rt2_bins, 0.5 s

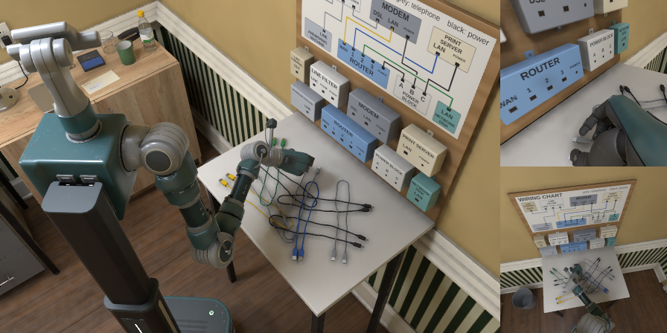R 387 -495 92, 65 -25 -72, -36 -93 0, 11, tips 15 28 125, 15 65 125, 6 44 74, -10 40 66, -22 39 59. Base. Camera -626 -485 1248, 64 11 -76, 8 -99 -8

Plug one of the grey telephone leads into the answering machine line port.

0 107 131 112 128 128 128 226 128 128 128 128 128 128 128 128 128 128 128 128 128 128 128 128 128 128
